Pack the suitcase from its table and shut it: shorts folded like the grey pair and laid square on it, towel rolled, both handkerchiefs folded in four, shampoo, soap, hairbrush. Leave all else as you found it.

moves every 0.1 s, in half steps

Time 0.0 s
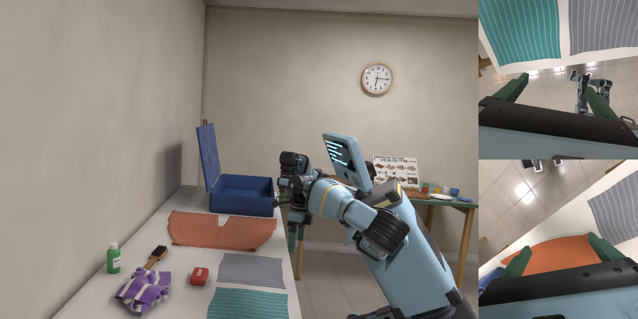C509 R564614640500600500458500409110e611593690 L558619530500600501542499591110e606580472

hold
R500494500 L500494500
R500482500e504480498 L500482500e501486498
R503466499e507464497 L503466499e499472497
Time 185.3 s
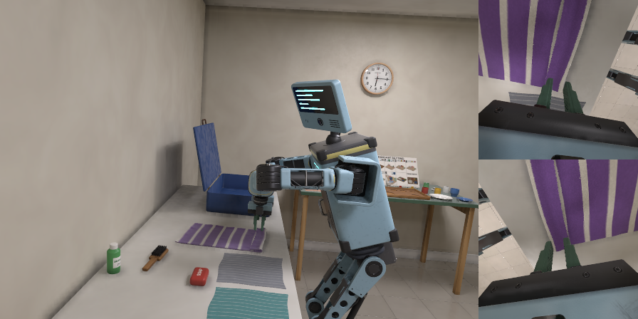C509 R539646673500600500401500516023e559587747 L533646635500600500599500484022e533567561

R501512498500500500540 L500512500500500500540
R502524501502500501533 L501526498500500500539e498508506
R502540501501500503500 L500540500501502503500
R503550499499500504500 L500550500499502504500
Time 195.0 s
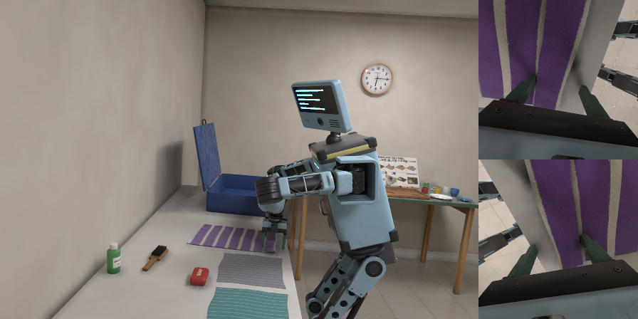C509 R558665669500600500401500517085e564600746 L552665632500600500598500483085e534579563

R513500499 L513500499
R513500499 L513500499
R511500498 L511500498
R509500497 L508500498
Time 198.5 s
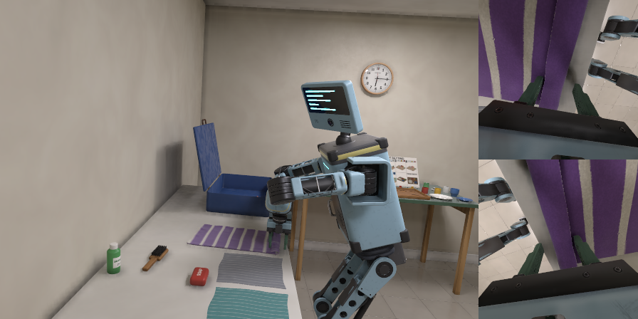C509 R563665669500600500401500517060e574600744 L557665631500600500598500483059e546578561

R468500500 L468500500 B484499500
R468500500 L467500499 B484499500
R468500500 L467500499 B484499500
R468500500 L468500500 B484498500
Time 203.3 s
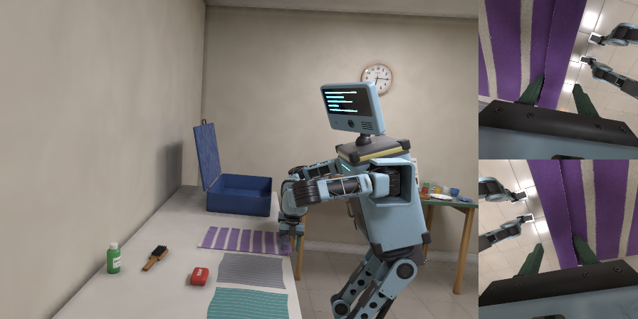C509 R574665667499600500400499508060e594598740 L571666629499600500600501492060e569579559

hold
R499498502500500500500 L498498499500500500500e499492502
R497492501501500503500 L496492499501500503500
R497486501501500510500 L497486501501500510500
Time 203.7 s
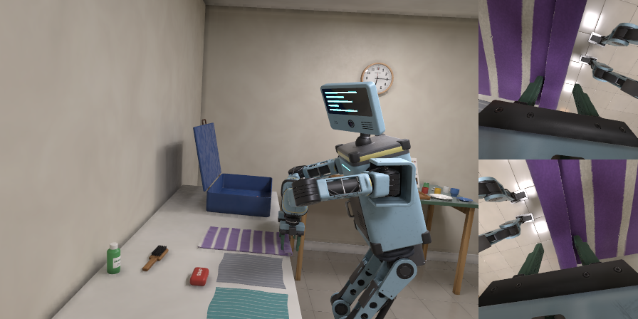C509 R574665667498600500400498508060e594598741 L571665629498600500600502492059e569577559

R497484501501500517500 L500484500501500517500
R500484500502500523500 L500486500502500523500
R503488499503500528500 L500488500503500528500
R502494501503500531500 L498494499502500533500
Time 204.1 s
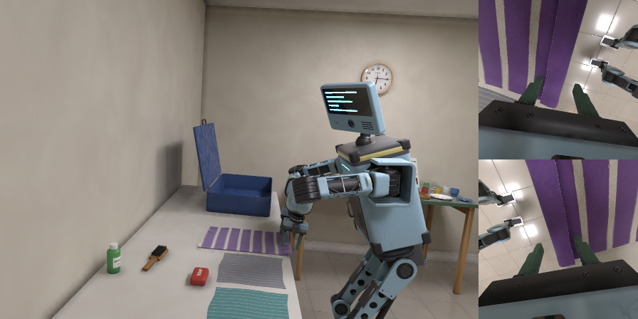C509 R573661667481598502402481508060e594597742 L571662629482598502598518492059e569576559

R500500500502500533500 L501500498501500534500
R501504498504500534500 L502504501501500534500
R503504499504500537500 L500504500503500536500
R500504500503498536500 L501504498503500536500e498522528
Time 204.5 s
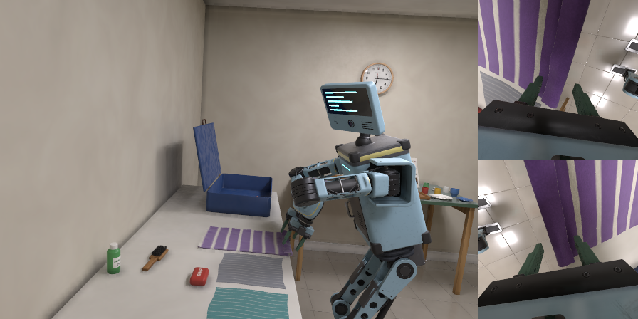C509 R573662667456590504410456508060e595600741 L571662629457590503590543492059e568579562

R500504500504498534500e501516488 L501504498503500536500
R501504498503500531500e491502482 L500504500503500531500
R502502494501500527500e460460459 L500504500501500527500
R500504493500500524500e427412422 L498506499499500526500
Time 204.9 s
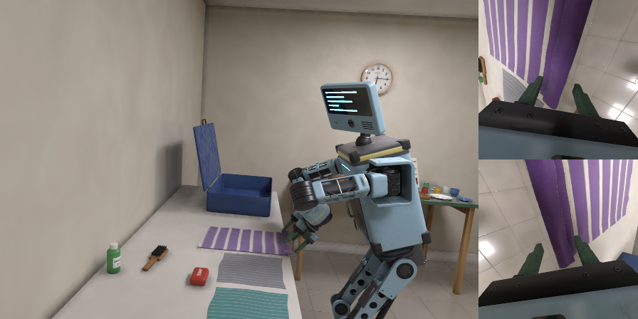C509 R574662667437577505423436506060e592599736 L571663629437577505577564494059e569584569

R497506501503500528500e423396386 L497508498501500527500
R494508506504502529500e443416370 L496508499503500528500
R493508503503502528500e466448374 L496508502502500530500
R496506502502500523500e485480408 L497508501500500524500
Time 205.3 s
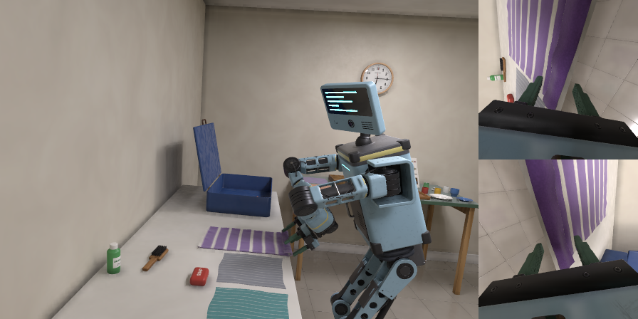C509 R573664667421561506439421505060e579582710 L570665629422562507562578495059e570591575

L498502499501500513500
L500500500
R500500500
hold
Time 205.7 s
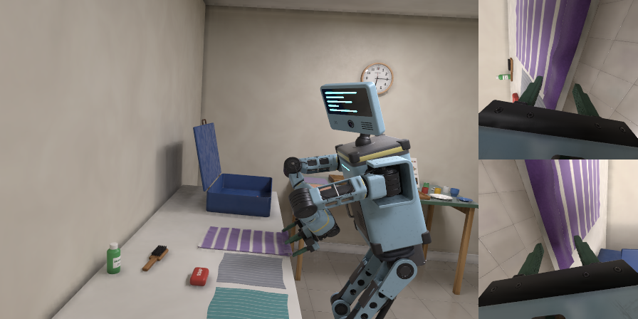C509 R572664667418557506443418505060e579581705 L570665629418557507557582495059e570593577

hold
R500500500500500500460 L500500500500500500460
R500500500500500500460 L500500500500500500460
R500498500500500500460 L497498501500500500460
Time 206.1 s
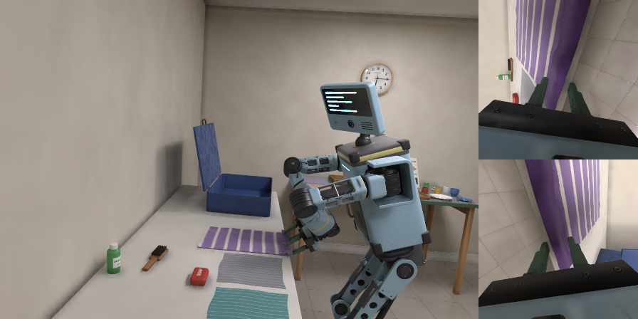C509 R572664667418557506443418505030e579581705 L570665629418557507557582495032e570593577

R498498499500500500463 L497498501500500500460
R497498501 L498498499
R497498501 L500498500
hold
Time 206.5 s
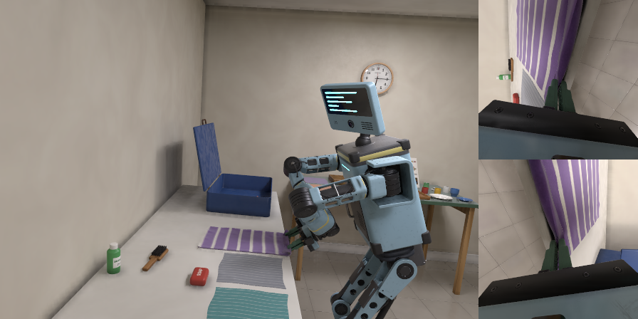C509 R572664667418557506443418505004e578580705 L570664629418557507557582495005e570593576

L500500500
hold
hold
R514494500499500494500 L514494497499500494500
R528490497499500487500 L527490496499500487500
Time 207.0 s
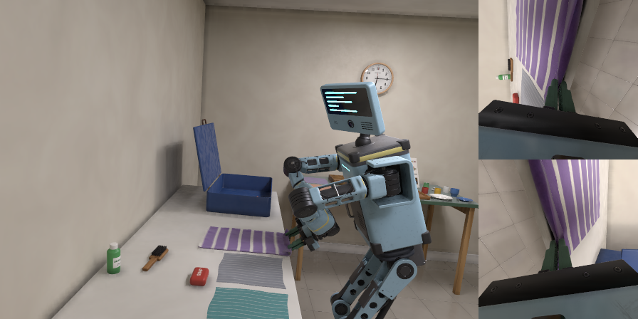C509 R573663667419559506441419505004e578580706 L571664629419559507559581495005e570593576

R533492498499502483500 L533492498499500483500
R531498497499502480500 L533498498499500480500
R531500497498500477500e499480512 L531502497497500476500
R528502497498498474500 L528502497498500474500
